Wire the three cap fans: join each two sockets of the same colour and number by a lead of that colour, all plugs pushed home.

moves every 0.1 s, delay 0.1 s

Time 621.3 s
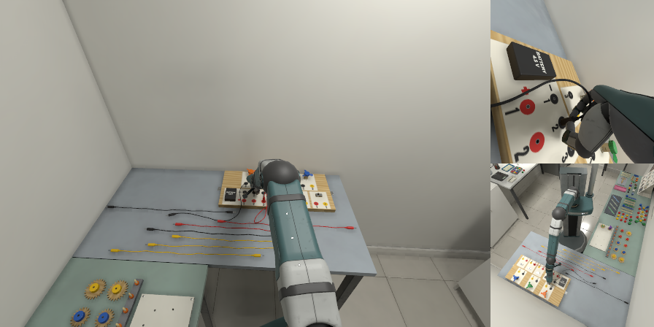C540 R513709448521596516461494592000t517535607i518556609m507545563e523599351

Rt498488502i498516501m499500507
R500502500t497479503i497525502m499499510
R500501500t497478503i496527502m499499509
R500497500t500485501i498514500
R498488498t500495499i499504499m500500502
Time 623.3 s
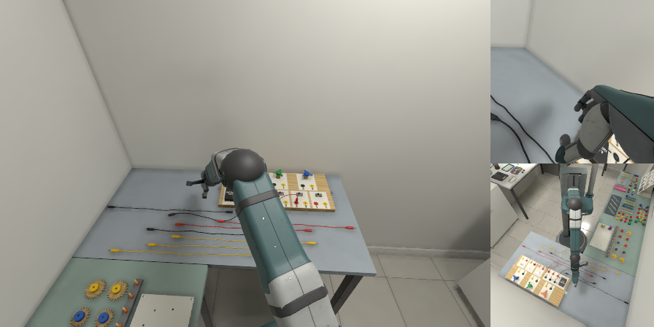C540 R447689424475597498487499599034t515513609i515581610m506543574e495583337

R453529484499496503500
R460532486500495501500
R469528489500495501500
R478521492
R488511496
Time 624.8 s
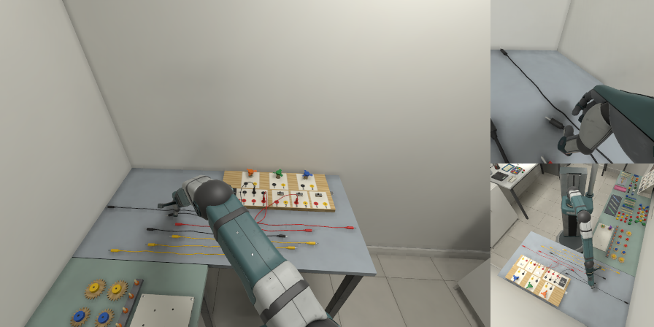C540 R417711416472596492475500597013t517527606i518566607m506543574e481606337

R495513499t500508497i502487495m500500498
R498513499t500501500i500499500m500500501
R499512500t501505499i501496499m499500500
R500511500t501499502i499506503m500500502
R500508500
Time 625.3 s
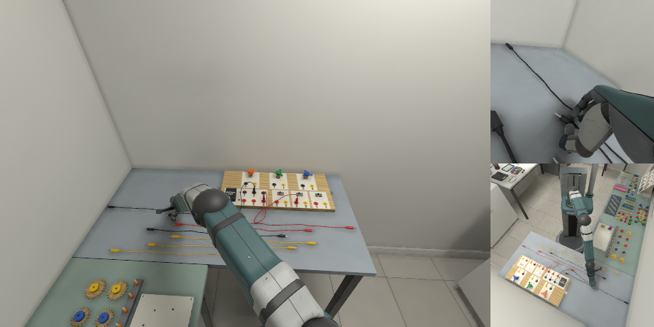C540 R415718415472596493474500597006t517530605i519560606m506543574e480612337

R500505500
R500502500
hold
hold
Rt499504501i500496501
hold
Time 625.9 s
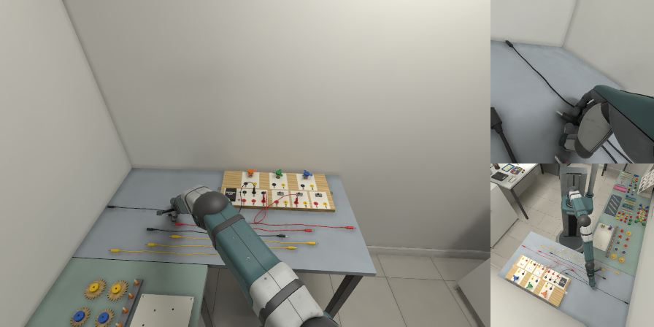C540 R415719415472596493474500597008t518530606i518564607m506543575e480613338

Rt500504500i501495500
Rt500503500i501495500
Ri501495500
Rt500498500i500499500
Rt500502498i500496497m500500499
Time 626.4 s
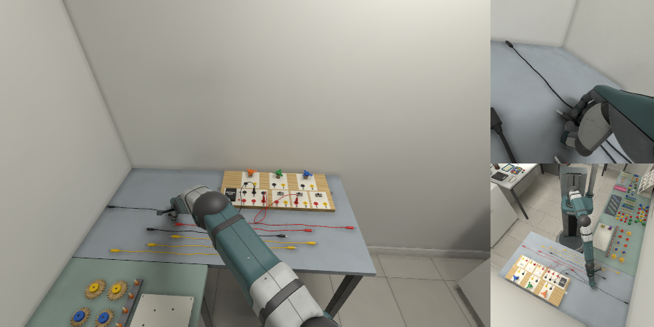C540 R415719416472596493474499597001t518535606i519558608m506543575e480613338

Rt500507496i501492495m500500497
Rt501510495i502489494
Ri502490495m500500497
Rt501509496m500500497
Rm500500497
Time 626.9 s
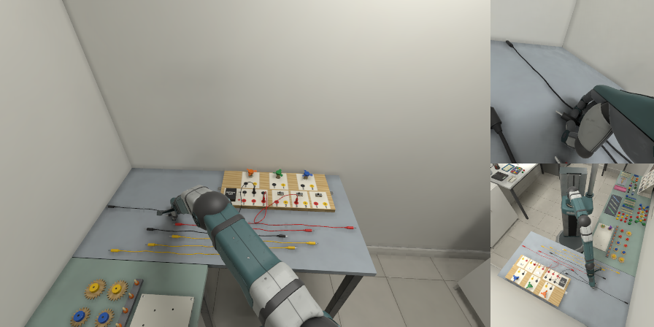C540 R415719415472596493474499597000t518535605i519556607m506543571e480613338

Rm500500497
Rt501509496i502490495m500500497
hold
R500495499m500500497
R500484499
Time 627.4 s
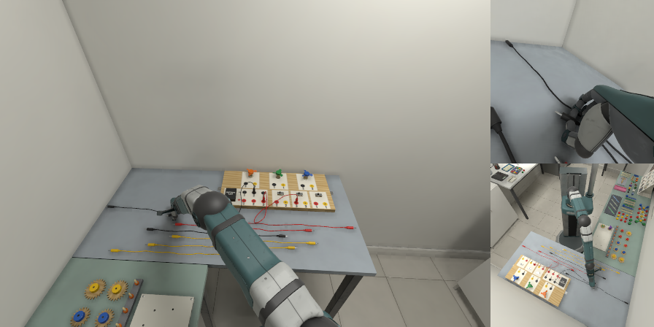C540 R415719415472596493474499597000t518536605i521556607m507543567e480613338

R509472501501500499500t501508496i499491496m500500497
R526466502503499497500t501505498i498494498m500501498
R543467503505498495500t501504498i499495498m500501498
R556471503507497494500m500501499
R563474503508497493500t501506497i501493496m500501499
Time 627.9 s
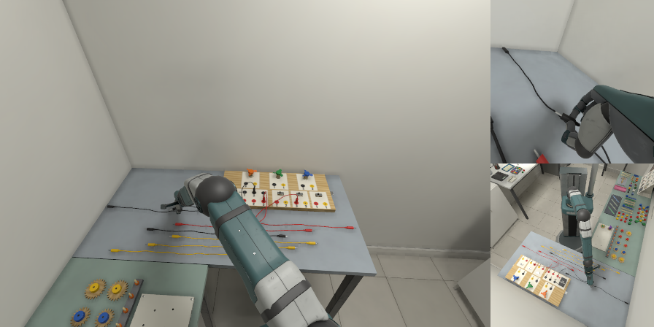C540 R428705416476597498472495596000t517535606i519556608m507544563e488593337

R565475504508497492500t501507497
R567477505508497491500t501508496i502491495
R568478505508498490500t501509496
R569481505508499490500t501510495i502490494
R571485505507499489500
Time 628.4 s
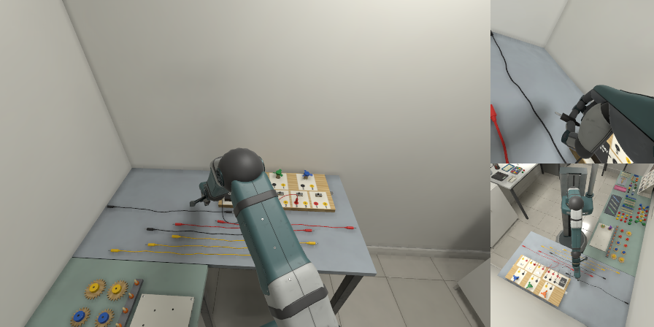C540 R462693419490599512466485593000t517535606i520556608m507545563e503575336

R573489505507499489500
R573493505507500488500
R574497505507500488500
R575499506506501487500
R576499506506501486500
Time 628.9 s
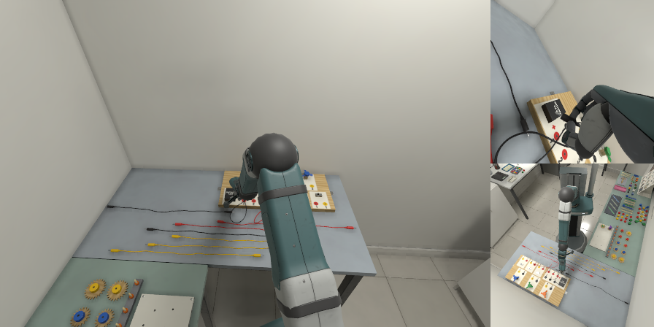C540 R499688422511596525462480591000t517535606i519556608m507545563e519569336

R576499506505501486500
R576499505505502486500
R576500506504502485500
R576500506503502485500
R575500506503502485500
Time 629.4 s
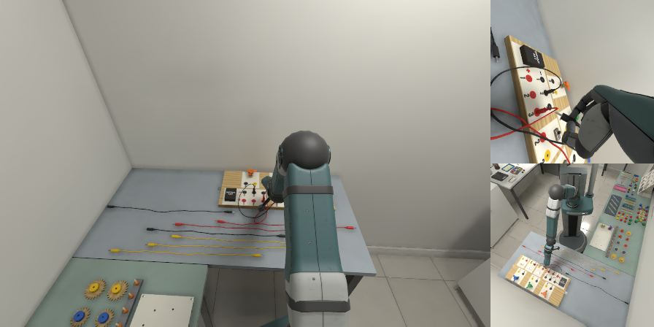C540 R539688425535588533460483590000t517535606i519556608m507545563e535570338

R575499505502502484500
R575500505501502484500
R576500505501502484500
R575500505500502484500
R567500513500500484500
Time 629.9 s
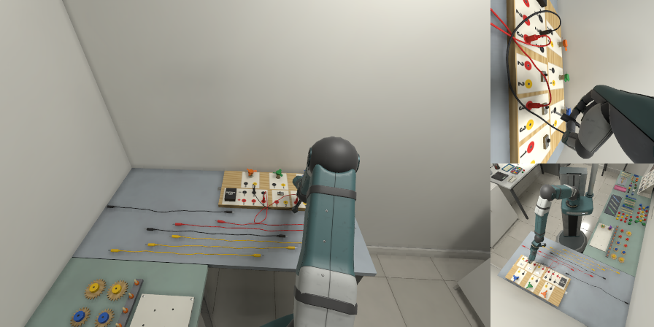C540 R578687428558574533459491591000t517535606i519556608m507545563e550575339

R551502527499498485500
R525505539499495489500
R494506548500494495500
R473506552501493499500
R465506553501493500500
